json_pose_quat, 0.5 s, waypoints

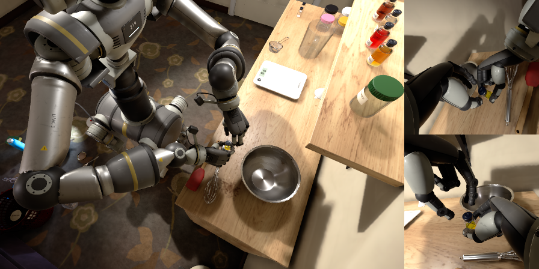R 602 -110 121, 9 81 -58, 99 -10 2, 5, tips 12 27 104, 14 52 105, 6 38 53, -9 36 47, -18 35 42. L 603 -104 171, 4 -3 -100, -82 57 -5, 27, tips 13 -20 105, 20 -59 105, 5 -59 105, -8 -34 56, -18 -33 50. Camera 660 -403 769, -22 40 -89, 88 47 0
{"right": {"position": [0.602, -0.110, 0.121], "rotation": [0.300, -0.657, -0.600, -0.345], "gripper": 0.005, "thumb": [0.012, 0.027, 0.104], "index": [0.014, 0.052, 0.105], "middle": [0.006, 0.038, 0.053], "ring": [-0.009, 0.036, 0.047], "little": [-0.018, 0.035, 0.042]}, "left": {"position": [0.603, -0.104, 0.171], "rotation": [0.013, -0.464, 0.886, -0.023], "gripper": 0.027, "thumb": [0.013, -0.020, 0.105], "index": [0.020, -0.059, 0.105], "middle": [0.005, -0.059, 0.105], "ring": [-0.008, -0.034, 0.056], "little": [-0.018, -0.033, 0.050]}}

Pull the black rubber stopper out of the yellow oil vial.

{"right": {"rotation": [0.300, -0.656, -0.600, -0.345], "gripper": 0.000, "thumb": [0.015, 0.043, 0.098], "index": [0.015, 0.037, 0.100], "little": [-0.018, 0.034, 0.043]}, "left": {"position": [0.602, -0.108, 0.165], "rotation": [0.012, -0.464, 0.885, -0.025], "gripper": 0.028, "thumb": [0.013, -0.019, 0.105], "middle": [0.005, -0.059, 0.104], "ring": [-0.009, -0.033, 0.056]}}
